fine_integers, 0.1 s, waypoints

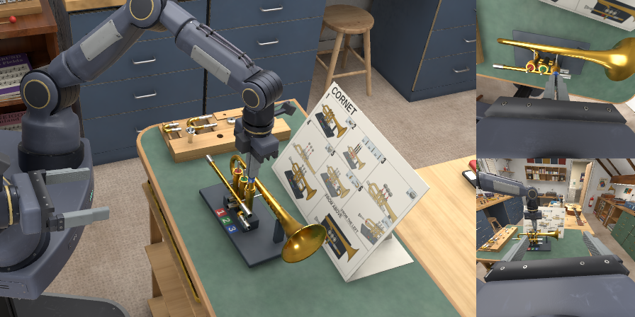R 292 -264 398, 86 48 -15, 50 -86 13, 110. L 564 56 200, 0 0 -100, 59 -81 0, 4. Base. Camera 542 -982 1130, -1 76 -65, 99 7 7
29221,-26366,39824,-20958,-6973,-18705,11000,56379,5551,19972,-29872,-9656,-2,367,0,0,0

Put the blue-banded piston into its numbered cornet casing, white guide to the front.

29171,-26341,39854,-20949,-6982,-18724,11000,56309,5611,16973,-29937,-9458,-65,0,2,5,1
